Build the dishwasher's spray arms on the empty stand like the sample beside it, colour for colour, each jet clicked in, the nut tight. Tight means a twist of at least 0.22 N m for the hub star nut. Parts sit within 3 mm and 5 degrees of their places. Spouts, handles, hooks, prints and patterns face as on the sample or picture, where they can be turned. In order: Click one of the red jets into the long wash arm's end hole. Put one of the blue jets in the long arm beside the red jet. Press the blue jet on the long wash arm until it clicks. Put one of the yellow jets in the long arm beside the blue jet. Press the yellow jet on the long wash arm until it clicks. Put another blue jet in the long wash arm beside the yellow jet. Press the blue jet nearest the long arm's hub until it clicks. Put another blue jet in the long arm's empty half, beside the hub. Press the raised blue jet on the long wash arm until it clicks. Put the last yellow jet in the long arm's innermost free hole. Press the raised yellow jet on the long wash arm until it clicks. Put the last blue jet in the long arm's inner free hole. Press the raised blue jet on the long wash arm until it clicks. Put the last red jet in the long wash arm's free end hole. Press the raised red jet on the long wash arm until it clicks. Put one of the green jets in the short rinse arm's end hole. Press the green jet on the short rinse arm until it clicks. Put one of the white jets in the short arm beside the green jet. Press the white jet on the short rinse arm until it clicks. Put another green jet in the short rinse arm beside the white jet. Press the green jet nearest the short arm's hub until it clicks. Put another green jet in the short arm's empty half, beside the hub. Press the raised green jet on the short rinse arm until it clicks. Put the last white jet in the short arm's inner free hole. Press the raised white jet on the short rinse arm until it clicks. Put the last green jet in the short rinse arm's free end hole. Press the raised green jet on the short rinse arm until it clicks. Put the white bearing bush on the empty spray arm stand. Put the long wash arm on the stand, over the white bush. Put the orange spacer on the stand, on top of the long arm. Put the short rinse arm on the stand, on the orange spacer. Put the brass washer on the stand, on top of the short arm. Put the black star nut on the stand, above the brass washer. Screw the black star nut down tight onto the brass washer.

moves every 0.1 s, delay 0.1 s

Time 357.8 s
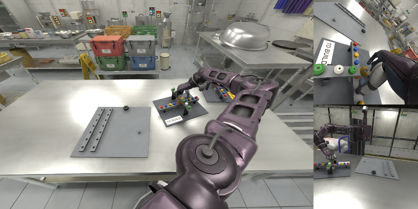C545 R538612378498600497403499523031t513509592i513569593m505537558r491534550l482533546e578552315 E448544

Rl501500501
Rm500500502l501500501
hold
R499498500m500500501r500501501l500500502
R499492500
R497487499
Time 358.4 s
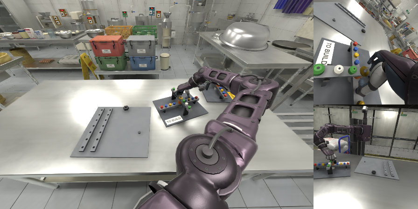C545 R538612378498600497403499523033t513508592i513570592m505536562r491533555l482533549e578552315 E448544

R489487498
R478490497500501500500
R464495497
R454498497501501500500
R449499496501501501500
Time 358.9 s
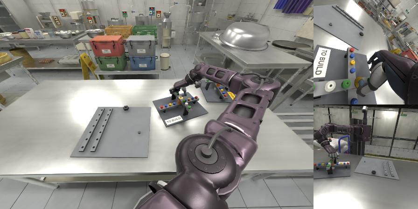C545 R529607378498600497403499524033t513508592i513570592m505537562r491534555l482533550e577551315 E448544

R447499495501502501500
R447499496
R447500496
R447501496501501500500
R448502495501502500500
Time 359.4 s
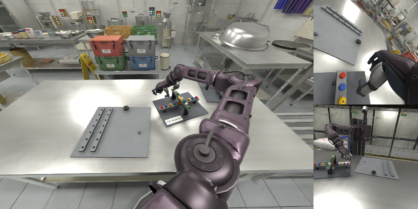C545 R502607376498600498404498526033t513508592i513570592m505537562r491534555l482533550e569553323 E448544

R449505495501502501500
R449508495
R450513496501501500500
R451517496501502500500
R452518496
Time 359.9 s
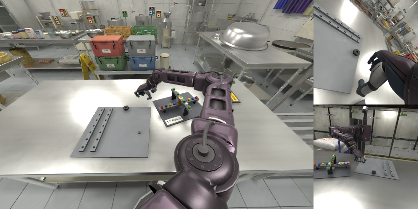C545 R475610374497600500404498529033t513508592i513570592m505537562r491534555l482533550e554558332 E448544

R453518496501502501500e463509512
R456517496e463508510
R463515496501501500500e468506507
R474511496501501500500e477507504
R484505498
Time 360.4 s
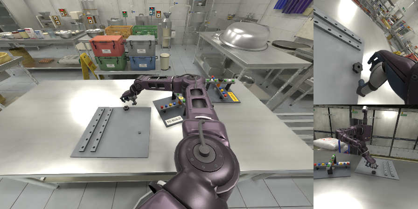C545 R452620372497600500405497531033t513508592i513570592m505537562r491534555l482533550e535563338 E448544

R493502498
hold
hold
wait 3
R501499499
hold
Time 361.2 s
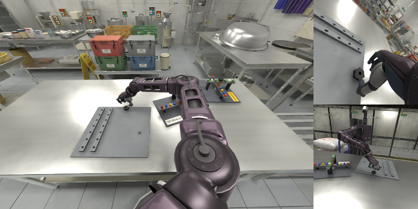C545 R448622371497600501405497532033t513508592i513570592m505537562r491534555l482533550e531564338 E448544

R501499499
hold
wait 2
Rt501499503i500503504m500500504
Rt501494508i502509510m499504519
Rt501488511i503515511m499521535
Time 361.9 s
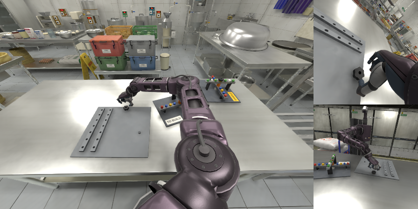C545 R448622372497600501405497532034t513507594i512572595m505536565r491534555l482533550e532564338 E448544

Rt502484508i504514507m500541536
Rt502487503i505506503m501544524
Rt499493501i502503501m501532508
Ri503501500m501518501
hold
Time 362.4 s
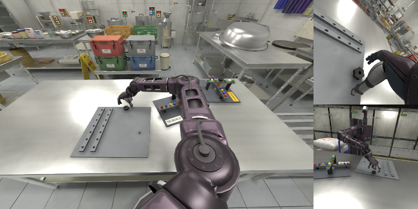C545 R448622372497600501405497532081t514489603i518588604m505583605r491534555l482533550e532564338 E448544

Rt499500500
hold
hold
R500502498t500503501i500497501m500496500
R500505498t500512501i500484501m500488500
R499506498m500488500
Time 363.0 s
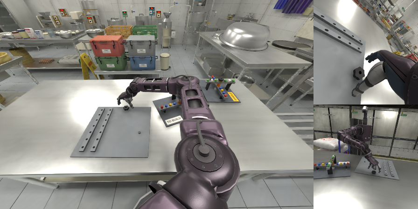C545 R448622371497600501405497532081t513491604i520587605m505587605r491534555l482533550e532564338 E448544

R499506498t500513500i500488500m500488500
R500506498t500509500m500495500
R500506499i500497500m500495500
R500506499t500504500m500499500
R500505499t500507500i500496500m500497500r500500499l500500499
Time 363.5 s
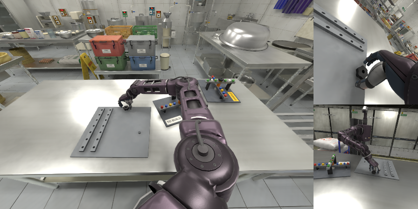C545 R448626371497600501405497532052t513507605i519571605m505573605r491534555l482533550e531565338 E448544

Rt500501500i500499500m500499500r500499500l501500500
Rt500506500i500497500m500496500r500500499l501500499
Rt500497500i500501500m500499500r500500501l500500501
Rm500499500
Rt500504500i500495500m500495500
Rt500504500i500495500
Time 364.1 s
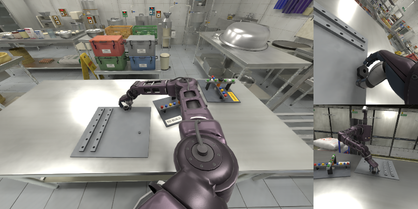C545 R448627371497600501405497532048t513509605i519569605m505570605r491534556l482533550e531566338 E448544

Rt500505500m500495500
R500500499t500504500i500495500m500495500
Rt500504500i500495500m500495500
Rt500504500i500495500m500495500
Rt500505500i500495500m500495500
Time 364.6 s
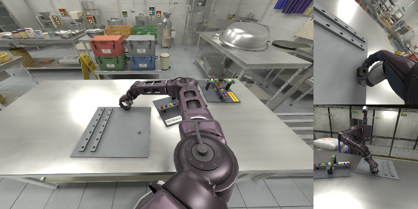C545 R448627371497600501405497532033t513516605i520561605m505562605r491534556l482533550e531566338 E448544

Rt500501500i500499500m500499500
Rt500507498i500497499m500498499r500500499l501500499
Rt501513497i500495499m500495498r500500497l501500498
R500498498t501517496i499493498m500493497
R501493498t501515497l501500498
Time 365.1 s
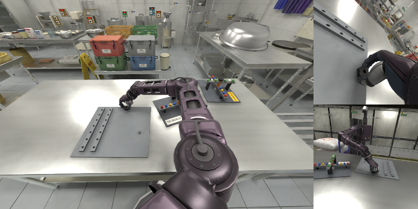C545 R448627371497600501405497532030t513518604i520560605m505561605r492534554l482533549e531566338 E448544

R503487499t501515497i499492498m500492498r500500498l501500498
R509485500r500500498
R518485500r500500498l500500498
R531486501500499500500
R543487502r500500498l500500498
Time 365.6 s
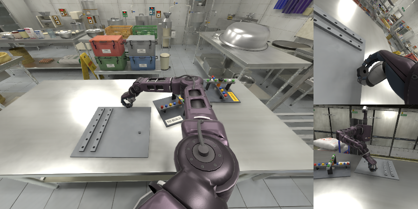C545 R454621371497600501405496532029t512518604i520559605m506560605r492534552l483533546e535564338 E448544

R549487502500498500500
R550487502
R551487502500498500500t502516497r500501498l500501498
R551487502
R550487502
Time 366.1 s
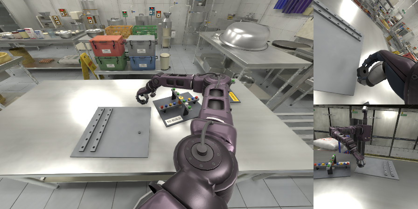C545 R480614373496600501404496529029t513518605i520559605m506560605r492534549l482533544e555558332 E448544

R550488502500499499500
R550488502500498499500r500501499l500501499
R549487503499498500500
R549487503499498500500
R550487503e520497482
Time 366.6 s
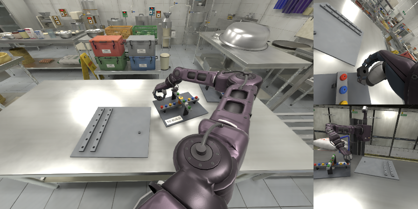C545 R506608375496600501404496526029t513518605i520559605m506560605r492535548l482535543e571552322 E448544

R550488503500499499500
R549488503500498500500
R545489502
R539490502
R528493501500499499500
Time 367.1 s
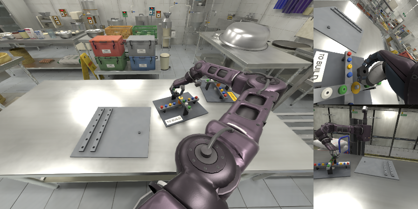C545 R532602377496600501403496524029t513518605i520559605m506560605r492535547l482535542e579550313 E448544

R516495500
R507498500
hold
hold
hold
hold
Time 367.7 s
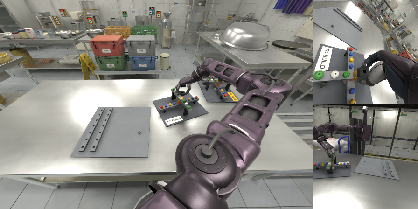C545 R539601378497600501403497523029t513518605i520559605m506560605r492535547l482535542e581550311 E448544

hold
R498500500
R497500500
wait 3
R499503499
R498506499
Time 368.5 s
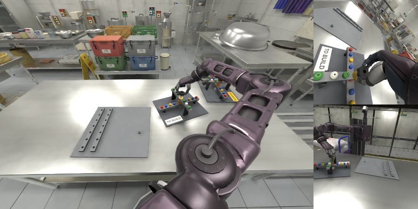C545 R538601378497600501403497523029t513518605i520559605m506560605r492535547l482535542e581550311 E448544

R498507500
R498506500
R499506499
R499505499
R499503499
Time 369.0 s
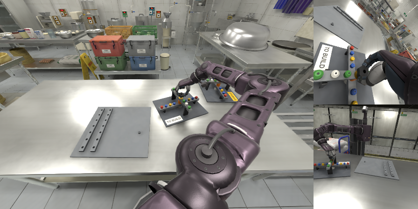C545 R538604378497600501403497523029t513518605i520559605m506560605r492535547l482535542e580551312 E448544

hold
hold
R499500499500507500500
R499500499500515500500
R499500499500518500500t503516496m499492497r499501499
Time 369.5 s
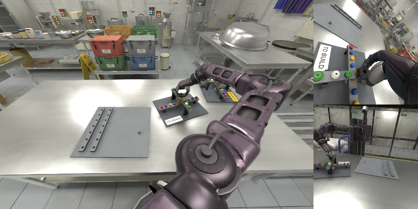C545 R538605378497600501405497530029t512518605i520559605m506560605r492535547l482535542e581550311 E448544

R499500499500518500500
R499500500500518500500
R499500499500518500500
R499500499500518500500
R499500500500518500500
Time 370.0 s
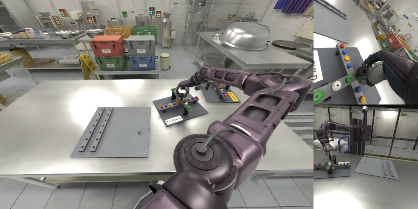C545 R538605378497600502419497559029t513518605i520559605m505560605r491536547l482535542e584546306 E448544

R499500500500518500500
R499500499500518500500
R499500499500518500500
R499500500500518500500
R499500499500518500500e492481503
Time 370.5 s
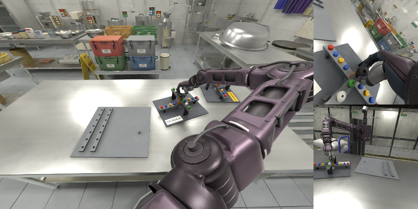C545 R538605378498600503443497582029t513518605i520560605m505560605r491536547l482535542e583536305 E448544

R499500499500518500500
R498500499500518500500
R499500499500517500500
R499500500500511500500
hold
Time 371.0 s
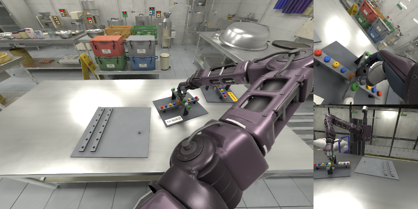C545 R538605378500600503470497595029t513519605i520560605m505560605r491536547l482535542e580530306 E448544

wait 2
R499499499t501508498i499496499m500496499
R499498499500499500500t500501500i500500501m500499500
R498496500500493500500t500498500i500502500m500502500
R497493501500487500500t500496500i500504500m500504500
R496494501500484500500t500490500i500510500m500511500r500500501l500500501
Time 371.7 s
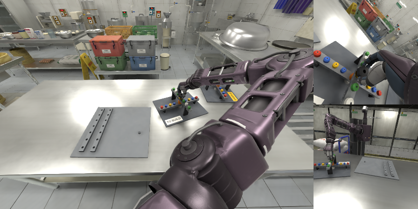C545 R538605378499600502468497595032t513517605i520561606m505561605r491536547l482535542e580530306 E448544

R497497502500484499500t499476499i500521500m500521500r501497503l500499502
R497500502500484499500t499479499r500498505l501498505
R496500501499483500500t500488499r500499503l500499503
R496499500499483500500t500498500r500500502
R496499500500483499500t500502500r500501503l500500501
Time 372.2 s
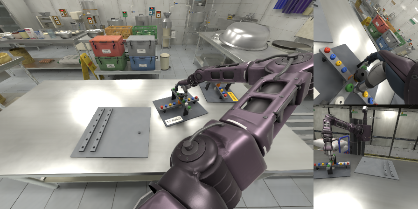C545 R536603379499600501442498581076t513494604i520582605m505582605r491534551l482533546e581534306 E448544

R496500501500483499500
R497500501499483499500t500501500
R496499501499483499500r500500502l500500501
R496500501500484499500l500500501
R496503501500490500500l500500501
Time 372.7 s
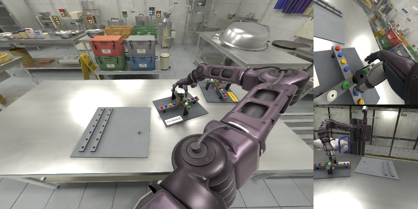C545 R535603380500600500420500560075t513496604i520583605m505583605r491535554l482533547e582542309 E448544

R495506501r500499501l501500501
R489505499l501500501
R482502498l500500501
R480500499l500500501
R482500502t500504501
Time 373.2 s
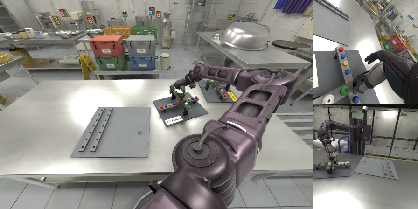C545 R531605380500600500415500552078t513492604i520583605m505583605r492534556l482533549e580545312 E448544

R484500507t500507502
R488500511t497509502
R494500515t495510502
R500500516t492509502
R507500515t489506501
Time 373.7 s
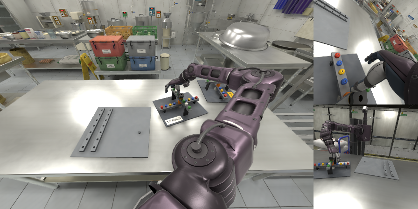C544 R524605384500600500415500553075t520496605i520583605m505583605r492534556l482533550e576547316 E448544

R512500511t488501499
R515499504t493497499
R515499497t496494498
R512499491t500493499
R509499488t504491499
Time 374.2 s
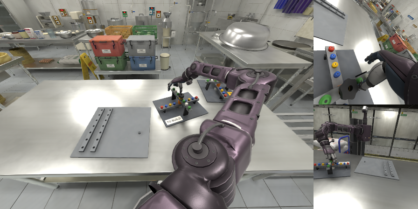C545 R530605388500600500415500552067t506503605i520583605m505583605r492534556l482533550e575548317 E448544

R503499485t506492499
R498500483t509493499
R492500485t511496500
R486499488t512499501
R483499495t510502501
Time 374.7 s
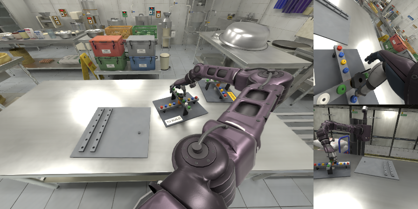C545 R532606381500600500415500552079t508491603i520583605m505583605r492534556l482533550e579545312 E448544

R482500501t507505502
R485501507
R489500510t499505501
R495500513t497505501
R500500514t494504501
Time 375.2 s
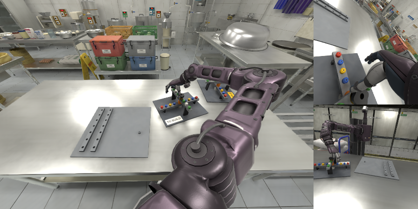C545 R525606382500600500415500553077t520494604i520583605m505583605r492534556l482533550e577546315 E448544

R506499513t491502501
R511500511t490500500
R516501505t487496499
R517501498t488492498
R516500491t490487497
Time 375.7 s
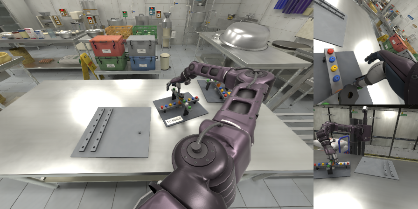C545 R528606388499600500415500553064t517506606i520583605m505583605r492534556l482533550e575548318 E448544

R512499486t496485497
R505499483t502486497
R499499482t506489498
R492499485t508495499
R488500490t507499500
